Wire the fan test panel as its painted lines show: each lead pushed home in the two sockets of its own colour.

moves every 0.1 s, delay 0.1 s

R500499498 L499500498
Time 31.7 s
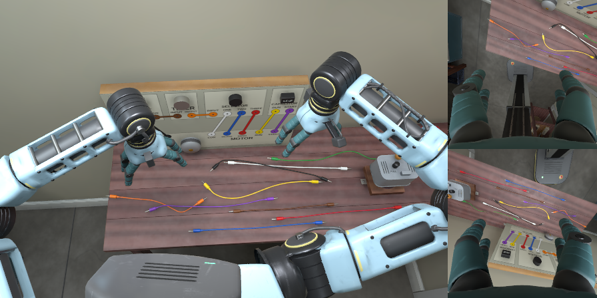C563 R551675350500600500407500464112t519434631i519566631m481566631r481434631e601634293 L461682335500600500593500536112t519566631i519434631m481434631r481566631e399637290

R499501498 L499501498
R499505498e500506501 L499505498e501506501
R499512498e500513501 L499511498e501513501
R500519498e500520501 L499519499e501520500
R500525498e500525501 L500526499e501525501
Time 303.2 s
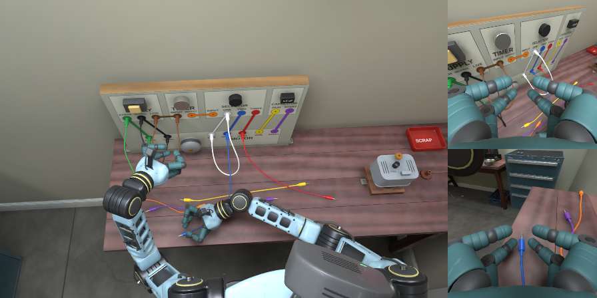C563 R469788323415542467464500593025t519479609i519521610m481517631r481483631e583759306 L465714360541542581589500455025t519520609i519479609m481483631r481517631e451760286

R501512499
R501509499
hold
hold
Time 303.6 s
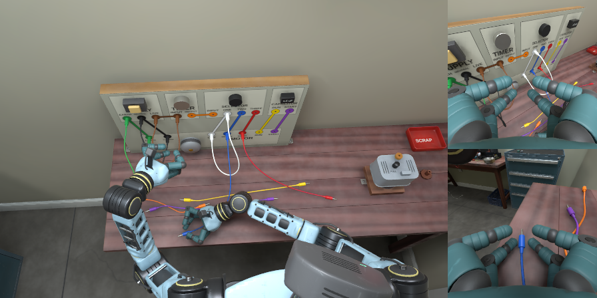C563 R469792323415542467464500593025t519479609i519521610m481517631r481483631e582760304 L465714360541542581589500455025t519520609i519479609m481483631r481517631e451760286

hold
hold
Rm500492500r500507500
hold
hold
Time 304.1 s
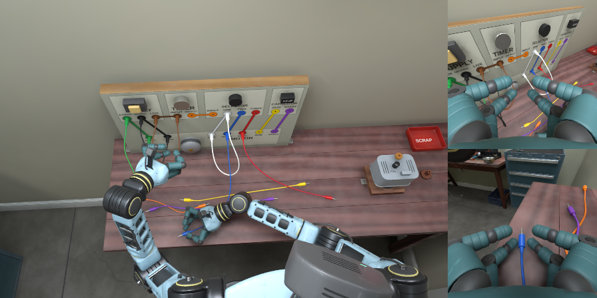C563 R469792323415542467464500593025t519479609i519521610m481514631r481486631e582760304 L465714360541542581589500455025t519520609i519479609m481483631r481517631e451760286

Rm500495500r500505500
Rm500493500r500507499
Rm500491498r500510497
Rm500489497r500512496
Rm500487495r500513494
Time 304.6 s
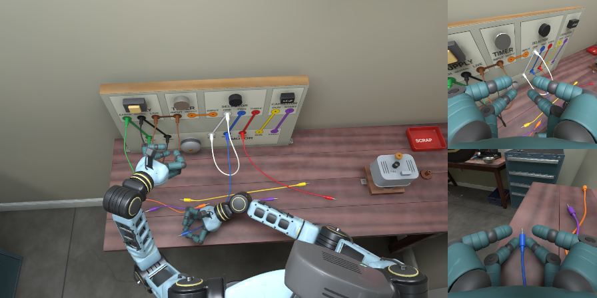C563 R469792323415542467464500593025t519479609i519521610m481512633r481488633e582760304 L465714360541542581589500455025t519520609i519479609m481483631r481517631e451760286

Rm500487494
hold
hold
R507485503500504500500
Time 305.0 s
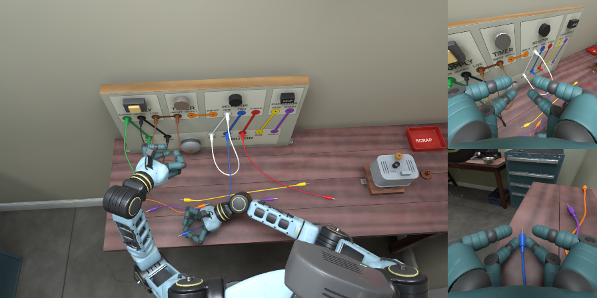C563 R469792323415542467464500593025t519479609i519521610m481511632r481489632e582760304 L465714360541542581589500455025t519520609i519479609m481483631r481517631e451760286

R514471508500509500500
R525459516500516500500e540504508
R535455522500521501500
R542455527500525501500
